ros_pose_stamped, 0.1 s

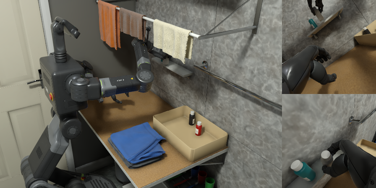R 647 -53 1217, 66 37 -65, 49 -87 0, 33, tips 15 20 124, 24 68 125, 6 69 125, -10 43 56, -22 42 51. L 388 52 926, 66 -11 -74, -73 12 -67, 50, tips 15 -14 124, 21 -79 125, 4 -80 125, -13 -80 122, -27 -82 109. Base. Camera -346 -1392 1806, 46 76 -46, 85 -52 -1
right_pose: {position: {x: 0.6469, y: -0.0529, z: 1.2168}, orientation: {x: -0.879, y: -0.232, z: -0.403, w: 0.105}}
right_gripper: {position: 0.0331}
right_thumb: {thumb_x: 0.0154, thumb_y: 0.0202, thumb_z: 0.1242}
right_index: {index_x: 0.0238, index_y: 0.0676, index_z: 0.1254}
right_middle: {middle_x: 0.0057, middle_y: 0.0691, middle_z: 0.1252}
right_ring: {ring_x: -0.0098, ring_y: 0.0429, ring_z: 0.0558}
right_little: {little_x: -0.0220, little_y: 0.0420, little_z: 0.0506}
left_pose: {position: {x: 0.3881, y: 0.0524, z: 0.9259}, orientation: {x: -0.603, y: 0.713, z: -0.272, w: 0.232}}
left_gripper: {position: 0.0504}
left_thumb: {thumb_x: 0.0148, thumb_y: -0.0141, thumb_z: 0.1240}
left_index: {index_x: 0.0210, index_y: -0.0792, index_z: 0.1254}
left_middle: {middle_x: 0.0042, middle_y: -0.0797, middle_z: 0.1250}
left_ring: {ring_x: -0.0128, ring_y: -0.0803, ring_z: 0.1215}
left_little: {little_x: -0.0274, little_y: -0.0819, little_z: 0.1093}
base: {forward: 0.0000, left: 0.0000, turn_left: 0.000}

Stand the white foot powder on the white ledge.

right_pose: {position: {x: 0.6801, y: -0.0485, z: 1.2141}, orientation: {x: -0.893, y: -0.235, z: -0.371, w: 0.097}}
right_gripper: {position: 0.0182}
right_thumb: {thumb_x: 0.0172, thumb_y: 0.0407, thumb_z: 0.1193}
right_index: {index_x: 0.0225, index_y: 0.0577, index_z: 0.1226}
right_middle: {middle_x: 0.0056, middle_y: 0.0585, middle_z: 0.1214}
right_ring: {ring_x: -0.0099, ring_y: 0.0425, ring_z: 0.0559}
right_little: {little_x: -0.0213, little_y: 0.0412, little_z: 0.0513}
left_pose: {position: {x: 0.3879, y: 0.0523, z: 0.9262}, orientation: {x: -0.603, y: 0.713, z: -0.273, w: 0.231}}
left_gripper: {position: 0.0505}
left_thumb: {thumb_x: 0.0155, thumb_y: -0.0135, thumb_z: 0.1244}
left_index: {index_x: 0.0211, index_y: -0.0798, index_z: 0.1255}
left_middle: {middle_x: 0.0042, middle_y: -0.0795, middle_z: 0.1250}
left_little: {little_x: -0.0274, little_y: -0.0821, little_z: 0.1093}
base: {forward: 0.0000, left: 0.0001, turn_left: 0.000}
